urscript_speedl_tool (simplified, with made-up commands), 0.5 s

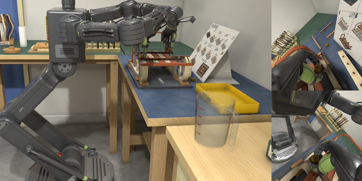R 38 288 1393, 0 100 0, -57 0 82, 33, tips 15 23 125, 24 71 126, 7 71 126, -10 40 66, -21 39 59. L 207 289 1589, 0 100 0, 10 0 -100, 33, tips 15 -23 124, 24 -70 125, 7 -71 125, -10 -41 66, -22 -39 59. Base. Camera 1264, 1 33 95, 100 -4 0

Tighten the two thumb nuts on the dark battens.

right: speedl(in_tool([0.002, 0.002, -0.001, 0.00, 0.00, -0.02]), a=5)
right: rq_move(218)
right: set_thumb([0.000, 0.027, 0.000])
right: set_index([0.000, -0.026, 0.000])
right: set_middle([0.000, -0.026, 0.000])
right: set_ring([0.000, 0.000, 0.000])
right: set_little([0.000, 0.000, 0.000])
left: speedl(in_tool([-0.003, 0.000, -0.002, 0.00, 0.00, -0.02]), a=5)
left: rq_move(213)
left: set_thumb([0.000, -0.023, 0.000])
left: set_index([0.000, 0.024, 0.000])
left: set_middle([0.000, 0.025, -0.001])
left: set_ring([0.000, 0.000, 0.000])
left: set_little([0.000, 0.000, 0.000])
set_base([0.000, 0.000, 0.000])
